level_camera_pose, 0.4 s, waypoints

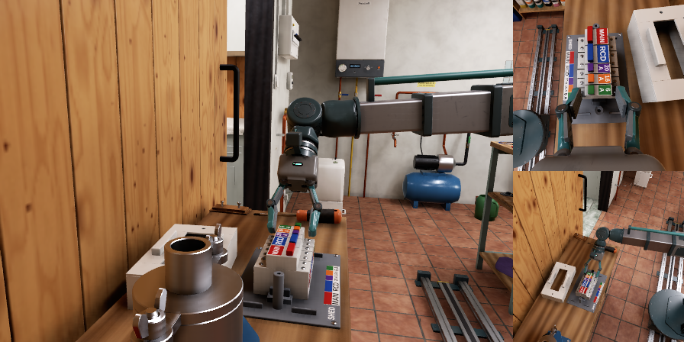R 66 240 674, -14 74 -66, -98 0 20, 58. Camera 309, 0 21 98, 100 -2 0
R516560418486574434402500520058

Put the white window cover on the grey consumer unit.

R511551416487575435402500520066
